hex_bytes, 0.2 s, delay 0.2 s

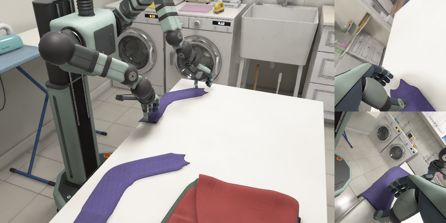R -75 607 1013, 1 100 8, 25 -8 97, 51, tips 12 7 104, 18 70 105, 3 71 105, -10 71 102. L 158 604 1256, -2 100 -1, -92 -2 -38, 50, tips 13 -8 105, 18 -71 105, 3 -71 105, -10 -71 102. Base. Camera 640, 0 51 86, 100 1 0

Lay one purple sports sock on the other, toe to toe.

7EF8117FE8008008006038008008008008008008008008008008008007ED7F380680080080060B800800800800800800800800800800800800800800800
